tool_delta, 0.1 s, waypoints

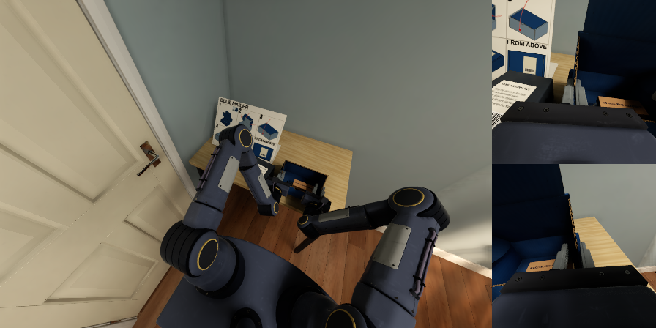R 349 684 394, 48 18 86, 87 4 -49, 22. L 183 683 477, 41 18 89, 91 -3 -41, 2. Base. Camera 784, 0 79 62, 100 0 0

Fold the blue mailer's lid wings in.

R500501482500500500500 L500500500500500500498 B500500500
